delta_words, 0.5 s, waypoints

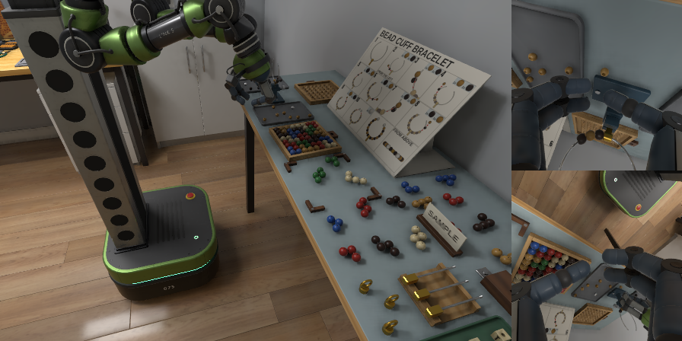R -16 350 703, -7 97 25, -86 -18 48, 13, tips 0 -16 129, 12 14 130, -12 14 130. L 37 463 1020, 42 90 -13, -27 26 93, 12, tips 0 16 129, 12 -14 131, -12 -14 131. Base. Camera 1308, 0 63 77, 100 0 0

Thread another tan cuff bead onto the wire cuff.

R right 0 tipaway 0 open 1t500500500i500500500m500500500 L right 10 down 23 away 2 tipaway 3 ccw 6 tipleft 1 open 1t500500500i500500500m500500500 B500500500
